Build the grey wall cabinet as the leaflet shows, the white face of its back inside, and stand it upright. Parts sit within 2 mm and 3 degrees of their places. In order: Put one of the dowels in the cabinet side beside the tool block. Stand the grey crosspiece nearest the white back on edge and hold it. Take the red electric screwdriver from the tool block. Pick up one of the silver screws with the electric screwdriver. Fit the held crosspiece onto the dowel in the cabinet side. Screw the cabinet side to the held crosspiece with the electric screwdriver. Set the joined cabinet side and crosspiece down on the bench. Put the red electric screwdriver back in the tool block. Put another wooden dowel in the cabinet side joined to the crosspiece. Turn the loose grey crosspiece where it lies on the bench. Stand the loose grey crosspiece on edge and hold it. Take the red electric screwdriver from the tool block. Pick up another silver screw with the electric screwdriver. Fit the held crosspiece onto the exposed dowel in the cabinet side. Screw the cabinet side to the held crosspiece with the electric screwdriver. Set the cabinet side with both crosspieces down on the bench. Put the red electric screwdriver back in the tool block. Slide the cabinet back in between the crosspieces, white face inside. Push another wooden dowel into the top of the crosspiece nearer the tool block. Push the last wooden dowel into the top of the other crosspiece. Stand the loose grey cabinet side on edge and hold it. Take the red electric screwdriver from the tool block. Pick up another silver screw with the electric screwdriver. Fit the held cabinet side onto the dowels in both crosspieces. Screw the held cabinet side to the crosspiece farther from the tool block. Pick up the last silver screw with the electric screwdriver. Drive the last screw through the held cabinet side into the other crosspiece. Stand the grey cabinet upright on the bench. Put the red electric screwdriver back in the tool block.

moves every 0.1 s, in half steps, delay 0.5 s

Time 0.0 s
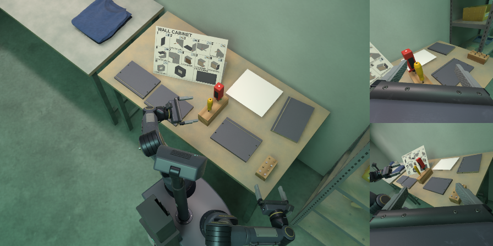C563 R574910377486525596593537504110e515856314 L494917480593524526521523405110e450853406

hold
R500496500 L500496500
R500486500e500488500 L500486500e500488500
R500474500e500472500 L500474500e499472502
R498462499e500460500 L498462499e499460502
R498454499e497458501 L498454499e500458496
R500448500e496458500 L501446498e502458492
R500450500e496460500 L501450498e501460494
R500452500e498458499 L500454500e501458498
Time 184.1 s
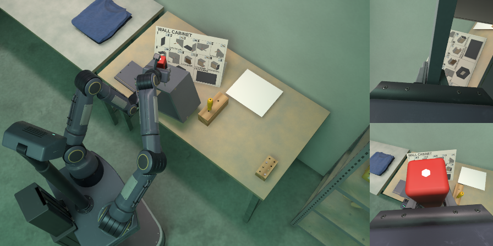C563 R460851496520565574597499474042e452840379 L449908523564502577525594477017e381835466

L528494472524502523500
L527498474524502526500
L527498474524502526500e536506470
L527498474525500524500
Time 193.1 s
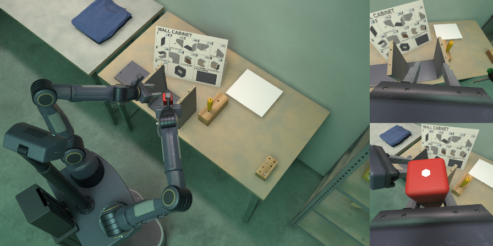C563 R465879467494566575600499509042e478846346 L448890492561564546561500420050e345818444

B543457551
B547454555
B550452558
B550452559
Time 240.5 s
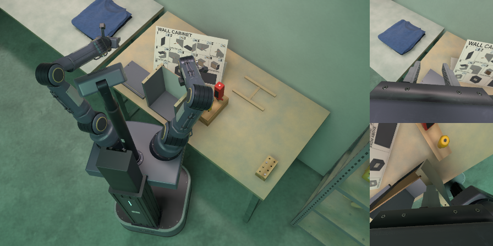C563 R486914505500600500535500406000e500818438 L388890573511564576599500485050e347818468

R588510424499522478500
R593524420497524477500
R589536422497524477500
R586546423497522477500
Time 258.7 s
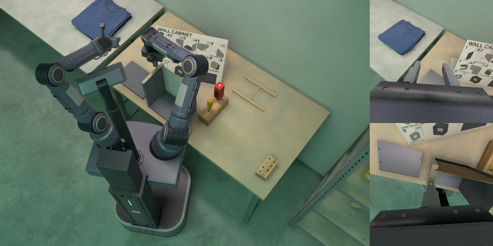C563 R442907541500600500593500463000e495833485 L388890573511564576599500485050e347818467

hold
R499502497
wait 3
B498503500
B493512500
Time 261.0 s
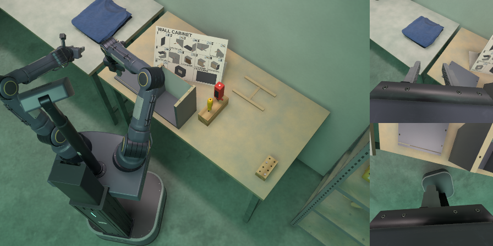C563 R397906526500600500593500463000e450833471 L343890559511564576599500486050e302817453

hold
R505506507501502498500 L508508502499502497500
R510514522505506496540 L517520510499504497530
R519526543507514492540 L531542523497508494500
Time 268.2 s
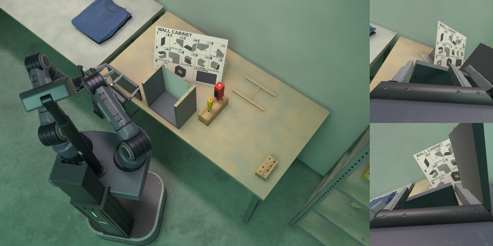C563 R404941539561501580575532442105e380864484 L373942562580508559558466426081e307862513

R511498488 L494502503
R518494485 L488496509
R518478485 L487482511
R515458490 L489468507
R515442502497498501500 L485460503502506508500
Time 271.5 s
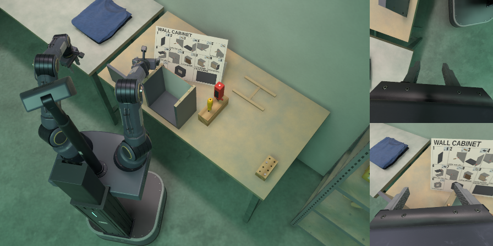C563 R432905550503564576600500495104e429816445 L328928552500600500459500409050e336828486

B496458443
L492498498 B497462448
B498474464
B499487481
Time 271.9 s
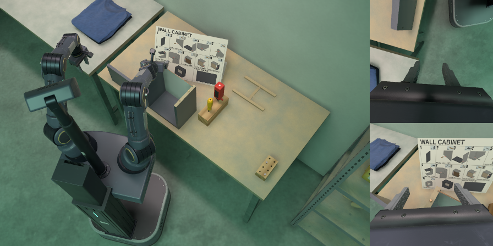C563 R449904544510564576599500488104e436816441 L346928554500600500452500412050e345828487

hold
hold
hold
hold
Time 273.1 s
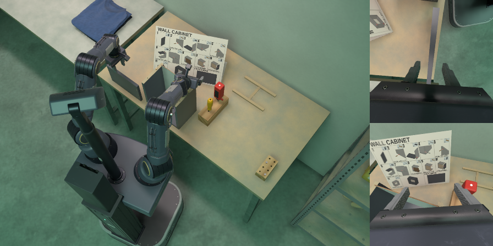C563 R489904522523564573595500470104e460816422 L390928551500600500437500422050e380828485

hold
hold
hold
L499506497
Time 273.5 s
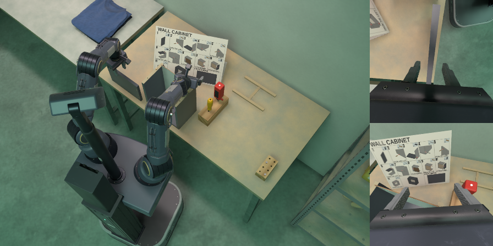C563 R489904522523564573595500470104e460816422 L390936551500600500437500422050e382830488

L499514497
L499530497
L501544498
L501554498501500498500
L500560500
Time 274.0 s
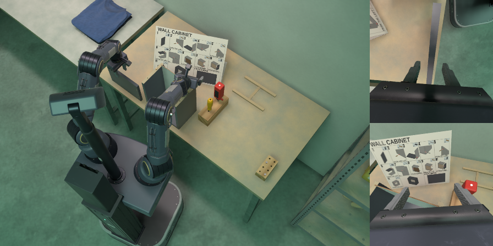C563 R489904522523564573595500470104e460816422 L390938551500600500437500422050e383831489

L501558498
L499552497502502501500
L499538497
L499524497
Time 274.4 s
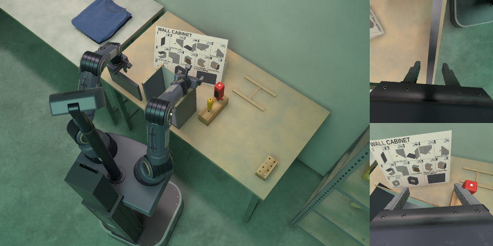C563 R489904522523564573595500470104e460816422 L390944550500600500437500422050e384834492

hold
hold
hold
L500498500501500498460
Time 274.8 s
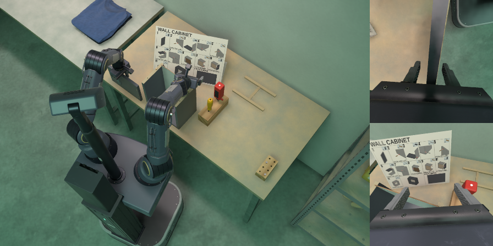C563 R489904522523564573595500470104e460816422 L390957551500600500437500422050e386840498

L500500500500500500460
L499500497500500500460
L499498497
L499498497500500500460
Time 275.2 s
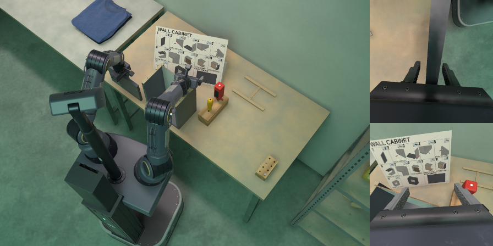C563 R489904522523564573595500470104e460816422 L390960550500600501437501423050e387842499

hold
hold
hold
hold
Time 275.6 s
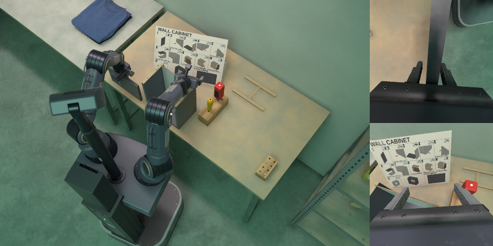C563 R489904522523564573595500470104e460816422 L390961550500600501437501423033e387842500

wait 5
L501498498
hold
hold
R515500495500488500500 L501490498
R532500493500476500466 L501482498
R548498489500468500500 L503470499
R551496488500462500500e570516483 L501464498
R554494487502458501500e550516497 L498462499
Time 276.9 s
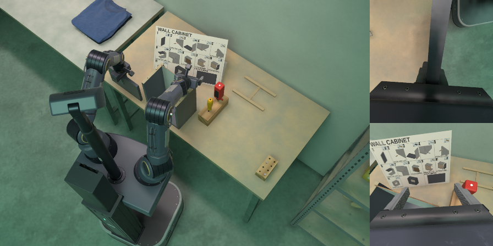C563 R489904522523564573595500470104e460816422 L390960550500600500437500423016e387842499

R564496486502450501500 L498466499
R577498482502440501500 L498474499
R584500479500436500500 L501484498
R586500476500436500500
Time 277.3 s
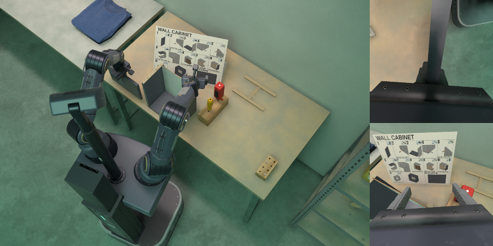C563 R497905521509565576599500489088e474817418 L391957551500600501437501423016e386840498

R578508473502438501500 L498496499
R571520474502444501500
R556540479500456500500
R542558483500466500500
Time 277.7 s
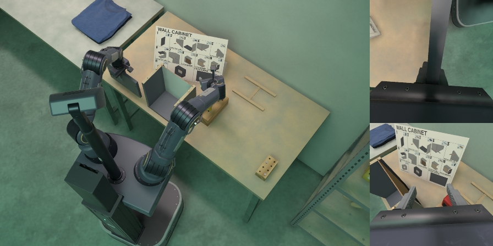C563 R512904518479564573596500528070e485822420 L390951551500600501437501423016e385837495

R527578490502478501500
R515596495502488501500
R504604498500494500500
R498606499
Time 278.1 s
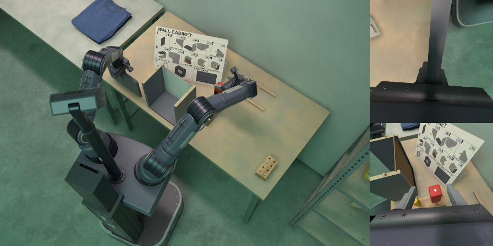C563 R529908513450564558575500566070e500836433 L391951551500600501437501423016e385836495

R497582498
R498556496
R498526499
hold
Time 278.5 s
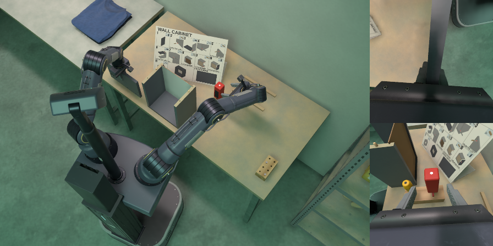C563 R535927511441564550564500576070e511853441 L391951551500600501437501423016e385836495

hold
hold
hold
hold
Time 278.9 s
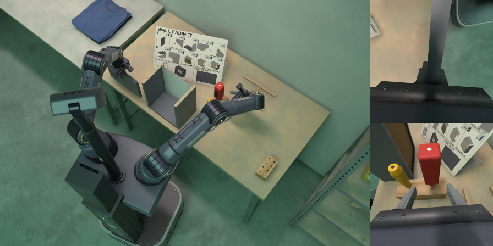C563 R535943511441564549564500577070e515863444 L391951551500600501437501423016e385836495

hold
L497496498
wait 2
L498496499
hold
R494500503
R486504508
R477510516
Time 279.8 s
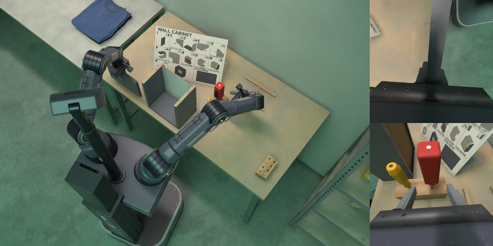C563 R535943511441564549564500577070e515863445 L390951551500600501437501423016e385836495

R470512524
R462516529
R461518531500502500500
R462516529
R471512522
R478508515
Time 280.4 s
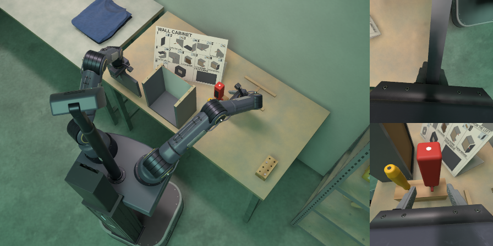C563 R533945514441564549564500577070e514863446 L390950551500600501437501423016e385836495

R486504508
R494500503
hold
hold
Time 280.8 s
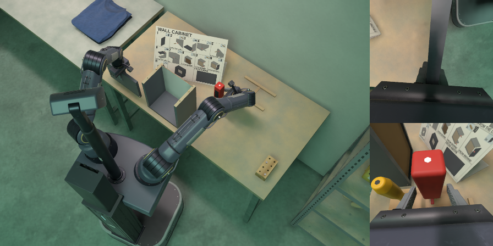C563 R525948520442564550565500576070e511864450 L390951551500600501437501423016e385836495

R499498497500500500460
R498498499500500500460
R498498499500500500460
R498498499500500500460
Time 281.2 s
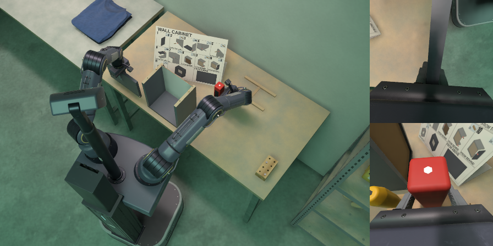C563 R522950523442564550565500576070e510864451 L390951551500600501437501423016e385836495

R499498497500500500460
R499498497501500498490
R499498497501500498490
R499498497498500499490
hold
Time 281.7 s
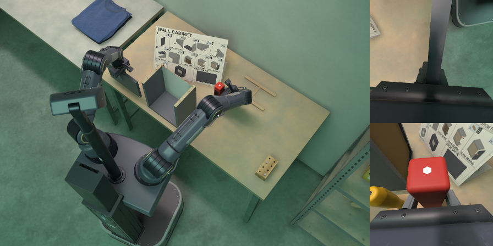C563 R522950523441564550565500576045e510864451 L390951551500600501437501423016e385836495

hold
R499498497
hold
hold
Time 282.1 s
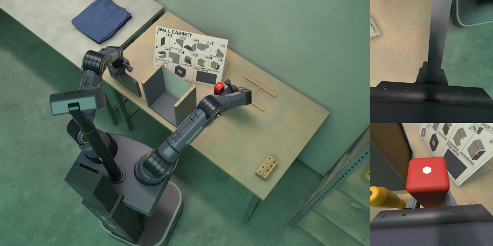C563 R522950523442564550565500576042e510864451 L390951551500600501437501423016e385836495

R499490497
R499478497
R499458497
R499442497501500498500
R502430497
R504428493500504500500
R514442480500514500500
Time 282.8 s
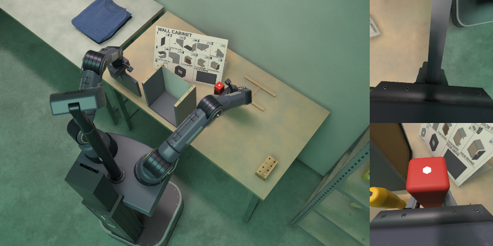C563 R522949523441564549565501576042e510864451 L390951551500600501437501423016e385836495

R528460463498526499500
R540474447500538500500
R551488432500548500500
R557494426500554500500
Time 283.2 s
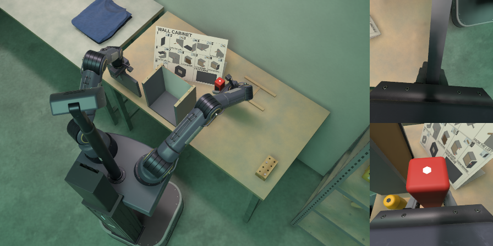C563 R522937523442564550565500576042e508857449 L390950551500600501437501423016e385836494

R561494422500556500500
R562494421501556498500
R560496421501556498500
R561496419500556500500
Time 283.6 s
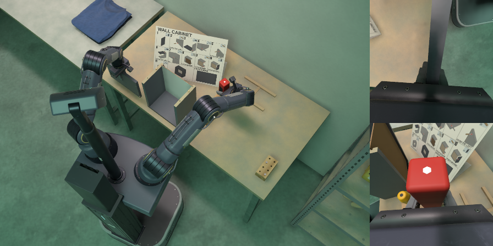C563 R529930514455564562581500559042e506846440 L390951551500600501437501423016e385836495

R559494418500554500500
R560494417500556500500
R559496418500556500500
R560496417500556500500
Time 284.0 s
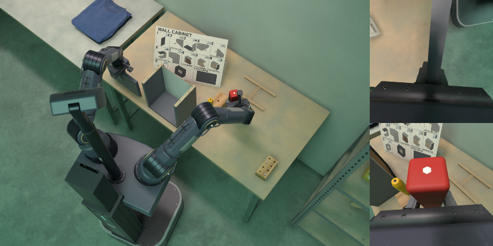C563 R543929498485564575598499521042e504837427 L390950551500600501437501423016e385836495

R558496416500554500500
R556494415498554499500
R558494411499556497500
R555494414501556498500
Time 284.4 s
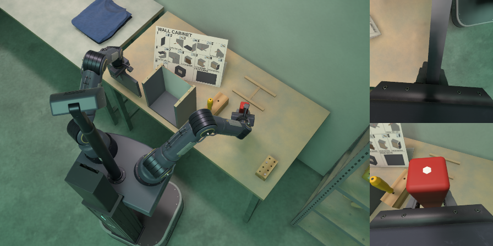C563 R556929480517564575598500478042e502831416 L390950551500600501437501423016e385836495

R557494410501558498500
R556494412500556500500
R557494410500556500500
R550496418501552498500
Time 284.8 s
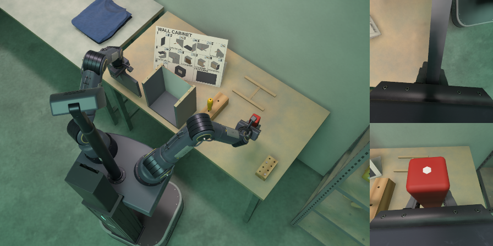C563 R569928462546564562581500441042e499828410 L390950551500600501437501423016e385836495

R543502426501546498500
R531514451499530497500
R516528472499516497500
R504528489501508498500
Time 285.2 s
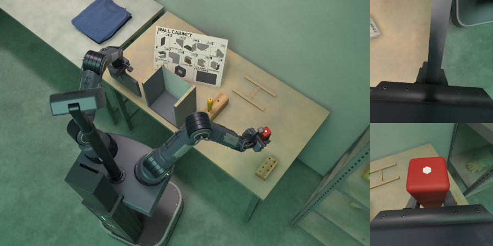C563 R582928443567564537549500413042e498827411 L390950551500600501437501423016e385836495

R499518497
R498508499
hold
hold
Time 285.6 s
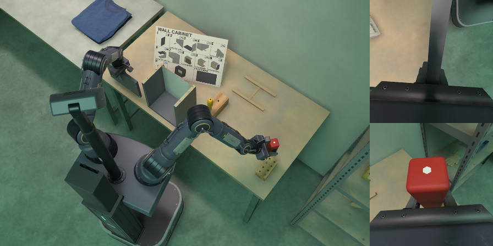C563 R590931429575564517522500402042e499830420 L390950551500600501437501423016e385836495

hold
hold
hold
R497494501
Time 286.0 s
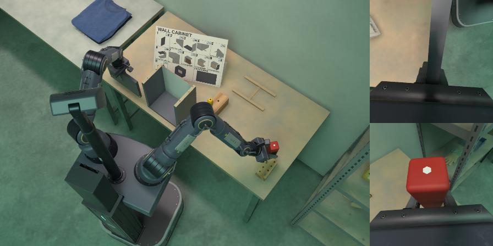C563 R591936429576563515520500402042e502834425 L390950551500600501437501423016e385836495

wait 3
R498500499
R498504499498498499500
R496508500
R497510498
R497510498
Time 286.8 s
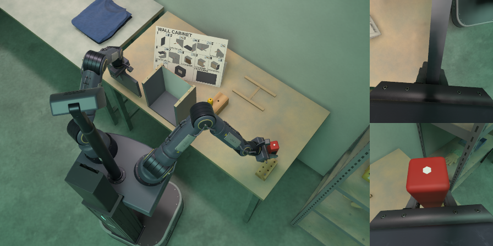C563 R591935429576563516520500402042e502834425 L390950551500600501437501423016e385836495

R498510499
R496516500
R497524498
R497532498
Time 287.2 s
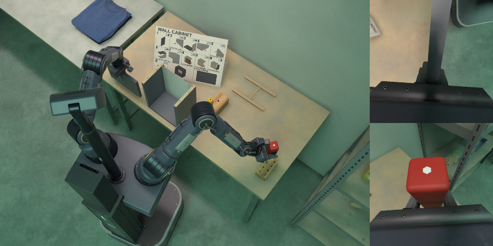C563 R591937429576563516521499402042e502835427 L390950551500600501437501423016e385836495

R498538499
R499542497
R499542497
R499538497
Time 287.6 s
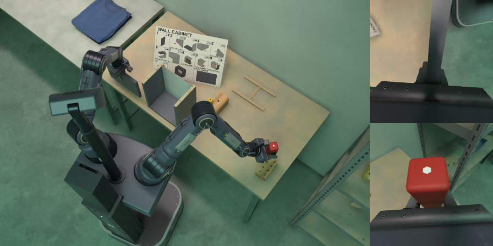C563 R591938429577562516521499402042e503836428 L390950551500600501437501423016e385836495

R499530497
R499518497
R498506496
R498494496
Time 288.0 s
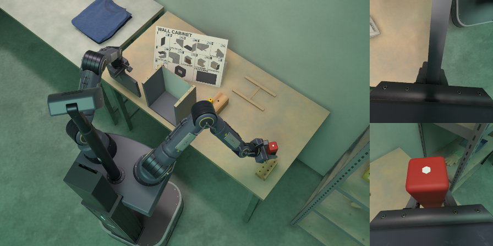C563 R591938429577562516522499402042e504837429 L390951551501600501437501423016e385837495

R498484496
R498470496
R497462498
R497456498
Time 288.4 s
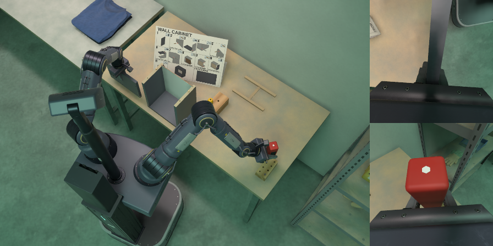C563 R591938429577562516521499402042e504837429 L390951551500600501437501423016e385837495

R498452499
R497452501
R497456501
R498464499
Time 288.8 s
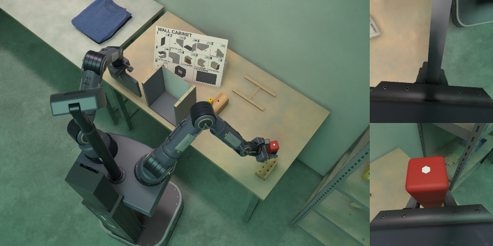C563 R591935429576563516521499402042e502834426 L391950551500600501437501423016e385836495

R499476497
hold
hold
R497496498
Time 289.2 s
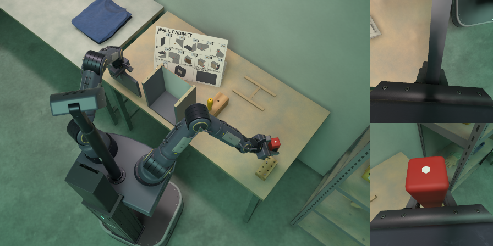C563 R591926429576563516521499402042e497829421 L390950551500600501437501423016e385836495

R497496498
R497502498
R497524498
R498546499e530528531
R498556499e536536537
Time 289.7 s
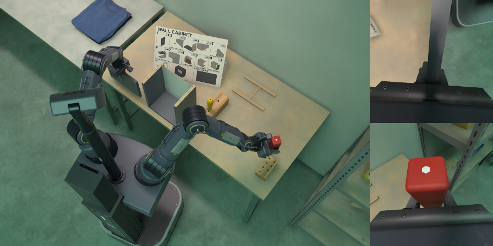C563 R591922429576563516521499402042e494826418 L390950551500600501437501423016e385836495

R497554498e533536535
R495532497e519524523
Re507510508
R497496498
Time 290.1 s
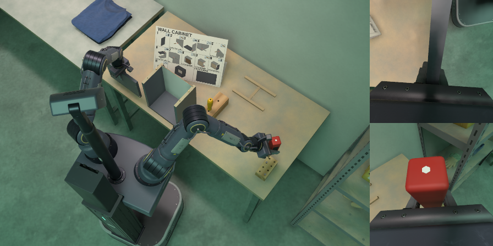C563 R591924429576563516521499402042e495827419 L390950550500600501437501423016e385836495

hold
hold
R498500499501500498500
R499504497
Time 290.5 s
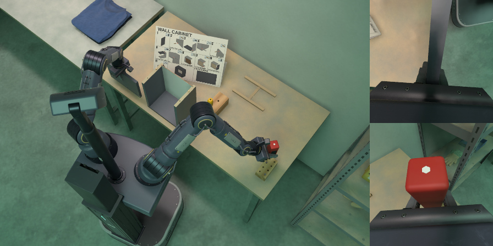C563 R591935429576563516521499402042e502834426 L391951551500600501437501423016e385836495

R499508497501500498500
R498510499
R497510498
R497510498
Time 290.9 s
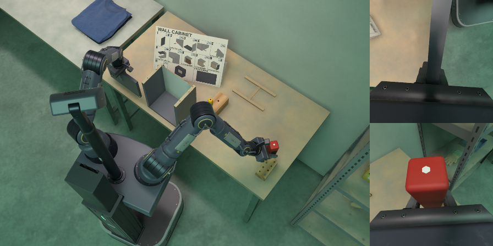C563 R591935429576563516521499402042e502834426 L390950551500600501437501423016e385836495

R498514499
R497520498
R497528498
R498536499
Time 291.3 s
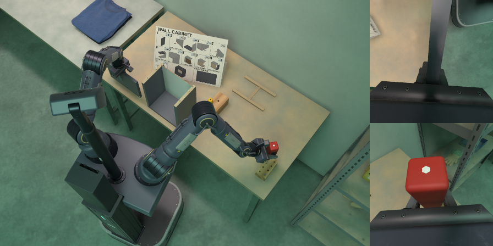C563 R591938429577562516521500402042e503836428 L390950551500600501437501423016e385836495

R498544499
R499550497
R499552497
R501550498500502504500
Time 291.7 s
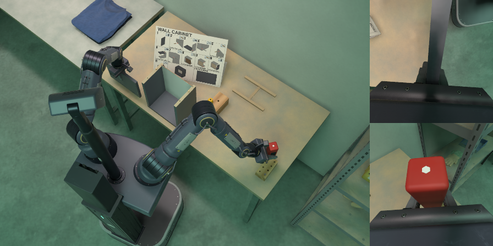C563 R591938429577561517521500402042e504837429 L390951551500600501437501423016e385836495

R505504499500500500500 L505496499
hold
hold
hold
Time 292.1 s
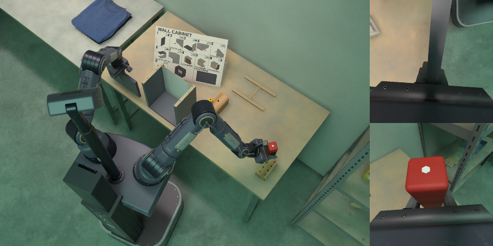C563 R591938429578560517522500402042e505838430 L389951551501600501437501423016e385837495

hold
hold
hold
hold
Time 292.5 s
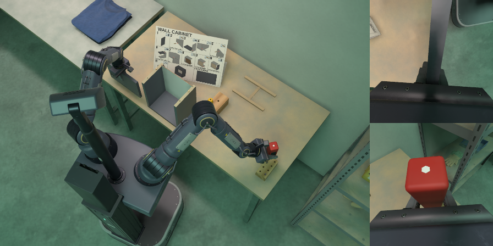C563 R591938429577561517522499402042e504837429 L391951551500600501437501423016e385837495

hold
hold
hold
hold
